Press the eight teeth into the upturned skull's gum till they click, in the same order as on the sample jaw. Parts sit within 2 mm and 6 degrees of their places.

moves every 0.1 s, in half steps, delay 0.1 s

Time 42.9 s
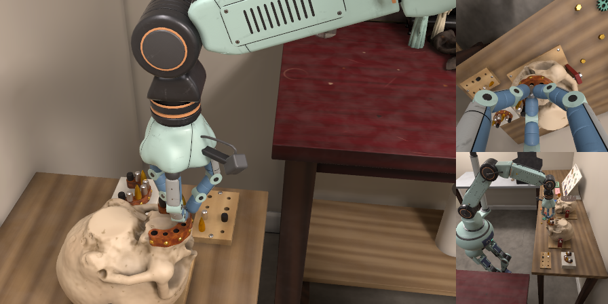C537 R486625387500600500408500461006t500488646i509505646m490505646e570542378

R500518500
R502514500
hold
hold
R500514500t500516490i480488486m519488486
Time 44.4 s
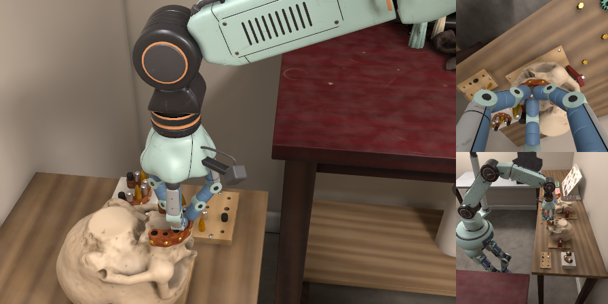C537 R486628387500600500408500461004t500489645i508505645m491506645e569543378

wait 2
Rt500512493i483490489m516490489
Rt500499500i499500500m501500500
R500488502t500498500i502501500m498501500
R500480502t500497500i503502499m497502500
R502468508500504500500
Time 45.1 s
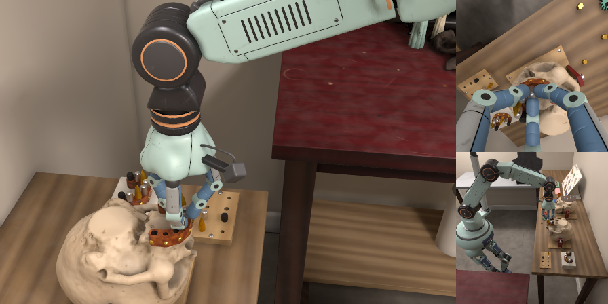C537 R486627387500600500408500461008t500487645i510506646m490507646e570543378

R503462520500508500500i504502500m497501500
R503468545500510500500t500498501i504502501m497501501
R506482566500512500500t500497501m497501501
R506506583500514500500i502501501
R507532587500512500500t500498501
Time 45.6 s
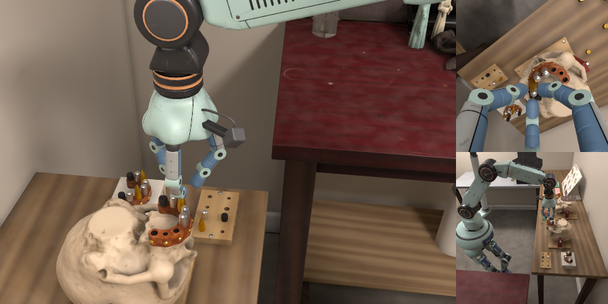C537 R487619398499600500405499469017t500483646i514509646m486509646e571543383

R506558583500512500500m499500500
R506572575500514500500i501500500
R506582566502514500500
R506586558502512500500
R505590554500512500500
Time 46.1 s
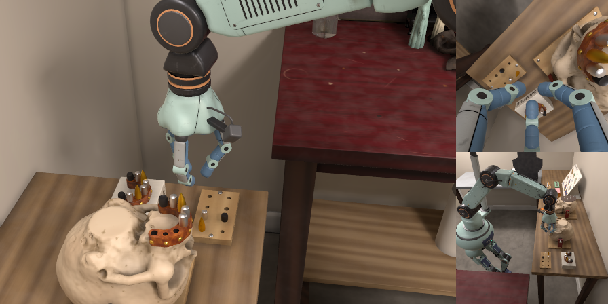C537 R488637419500600500402500481020t500482647i515509646m485509646e566550393

R504590550500514500500
R504590540500514502500
R503586530502512501500
R503578520502510500500
R502568510500506500500
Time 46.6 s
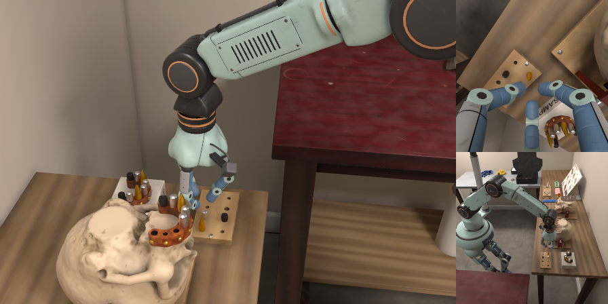C537 R489659430500600500400500492020t500482647i515509646m485509646e561559399

R500556502
R500544500
R500532498
R502520500
R500510500
